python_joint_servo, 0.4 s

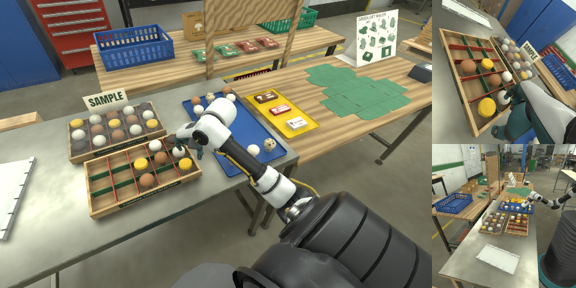R joints 8 34 119 39 -83 0, 459 -317 928, 0 -1 -100, 95 30 0, 43, tips 15 7 124, 14 86 125, 6 43 72, -10 41 62, -22 39 57. Torso joints 369. Base. Head -43 46. Camera 61 -58 1471, 49 -47 -73, -68 -73 2
arm.servo_j([0.140, 0.600, 2.075, 0.689, -1.446, 0.004])
arm.gripper.move(0.043)
arm.move_thumb(0.015, 0.007, 0.124)
arm.move_index(0.014, 0.086, 0.125)
arm.move_middle(0.006, 0.043, 0.072)
arm.move_ring(-0.010, 0.041, 0.062)
arm.move_little(-0.022, 0.039, 0.057)
torso.move(0.369)
base.move(0.000, 0.000, 0.000)
head.move(-0.751, 0.800)

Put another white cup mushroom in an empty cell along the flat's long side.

arm.servo_j([0.190, 0.805, 1.852, 0.807, -1.287, 0.079])
arm.gripper.move(0.042)
arm.move_thumb(0.015, 0.008, 0.124)
arm.move_index(0.015, 0.086, 0.125)
arm.move_middle(0.006, 0.043, 0.074)
arm.move_ring(-0.010, 0.041, 0.064)
arm.move_little(-0.022, 0.039, 0.059)
head.move(-0.748, 0.800)
